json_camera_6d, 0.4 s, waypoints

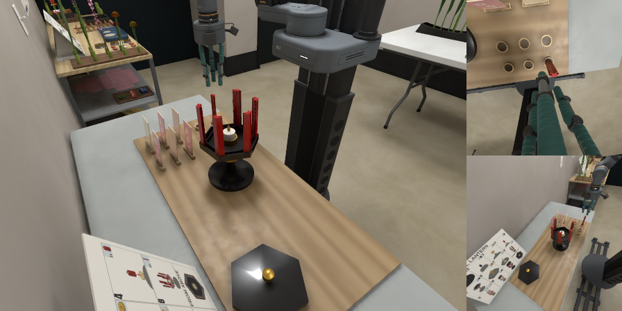R -71 -275 947, 4 77 63, -92 -22 32, 36. Base. Camera 594, -3 -77 -63
{"arm": {"position": [-0.071, -0.275, 0.947], "rotation": [-0.387, 0.596, -0.704, -0.921, -0.220, 0.321], "gripper": 0.036}, "base": [0.000, 0.000, 0.000]}

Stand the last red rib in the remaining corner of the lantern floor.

{"arm": {"position": [-0.081, -0.259, 0.998], "rotation": [-0.467, 0.574, -0.673, -0.883, -0.273, 0.381], "gripper": 0.036}, "base": [0.000, 0.000, 0.000]}
